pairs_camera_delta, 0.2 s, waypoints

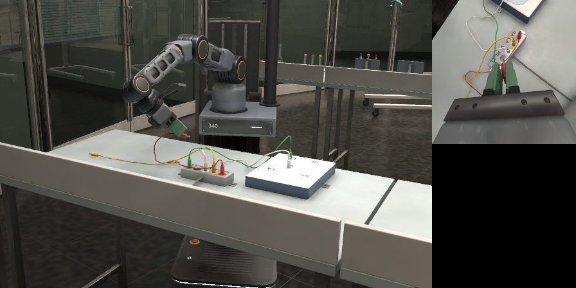R -114 -46 1602, 67 63 39, 28 28 -92, 11. Base. Camera 598, 1 -96 -29

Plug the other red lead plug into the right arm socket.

position x=+63 y=+1 z=-4 rotation rx=-3.0 ry=-16.4 rz=+2.4 grip=-11 | base forward=+0 left=+0 turn_left=+0.0
